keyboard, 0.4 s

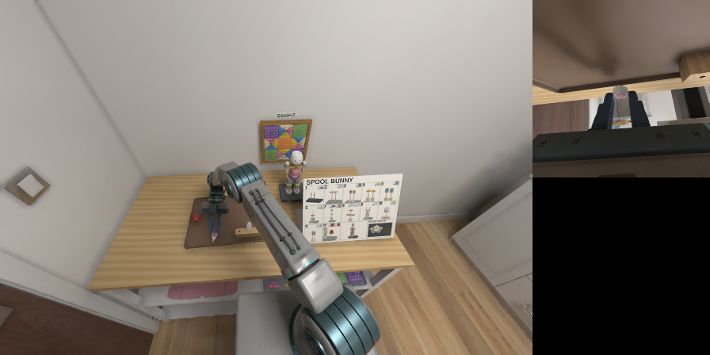R -228 748 434, -1 65 -76, 100 -1 -3, 21. Base. Camera 1562, 0 70 72, 100 0 0

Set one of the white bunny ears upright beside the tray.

> d12 r9 i13 e8 l2 x21
